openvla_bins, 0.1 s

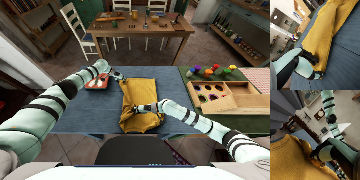R 6 144 569, -51 45 74, -86 -35 -38, 0, tips 11 43 103, 18 37 104, 2 43 107. L -116 -68 749, 4 45 89, -100 -2 6, 27, tips 12 -18 105, 18 -57 105, 4 -59 105. Base. Head 0 50. Camera 1394, 1 -57 -82

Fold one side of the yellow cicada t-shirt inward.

128 128 128 128 128 128 0 128 128 128 128 128 128 128 128 128 129 128 128 128 128 128 59 128 127 128 128 129 128 128 129 128 128 128 128 128 128
